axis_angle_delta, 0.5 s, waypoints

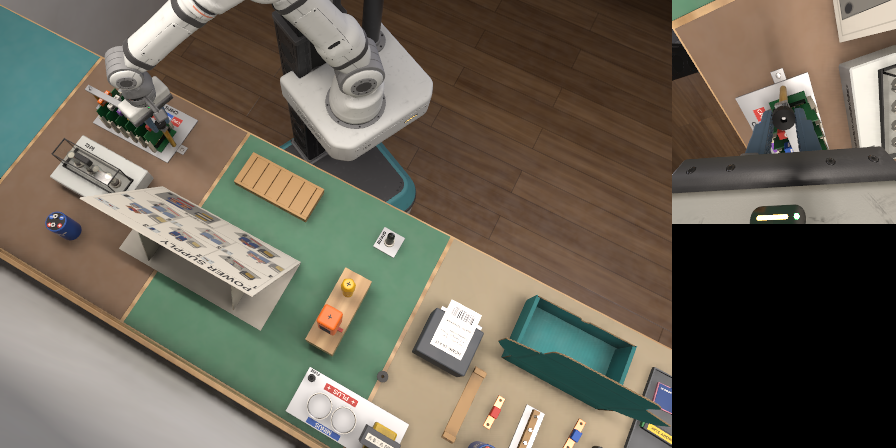R -125 -471 945, 0 -1 -100, 19 -98 1, 25. Base. Camera 647 -479 2080, -25 18 -95, 58 82 0

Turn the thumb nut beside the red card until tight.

position: 0.0 0.0 0.0; rotation: 0.00 -0.01 -1.00 71.3; gripper: 1.9
base: 0.0 0.0 0.0
